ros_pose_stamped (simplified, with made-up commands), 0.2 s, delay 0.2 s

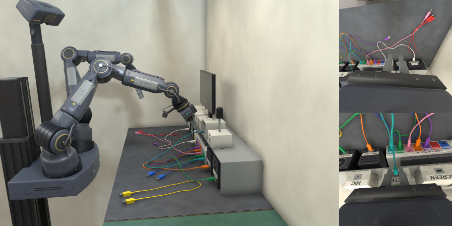R 660 -63 163, 52 0 -85, 1 100 0, 20. L 398 309 272, 30 -7 -95, 19 98 -1, 18. Base. Camera 447 -1293 521, 7 97 -22, 100 -8 -4
right_pose: {position: {x: 0.6600, y: -0.0633, z: 0.1630}, orientation: {x: 0.002, y: 0.962, z: -0.001, w: 0.273}}
right_gripper: {position: 0.0199}
left_pose: {position: {x: 0.3983, y: 0.3089, z: 0.2721}, orientation: {x: 0.095, y: 0.983, z: -0.019, w: 0.156}}
left_gripper: {position: 0.0179}
base: {forward: 0.0000, left: 0.0000, turn_left: 0.000}

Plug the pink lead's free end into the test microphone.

right_pose: {position: {x: 0.5942, y: -0.0896, z: 0.1928}, orientation: {x: -0.006, y: 0.966, z: 0.003, w: 0.260}}
left_pose: {position: {x: 0.4146, y: 0.3213, z: 0.2313}, orientation: {x: -0.079, y: 0.982, z: 0.012, w: 0.171}}
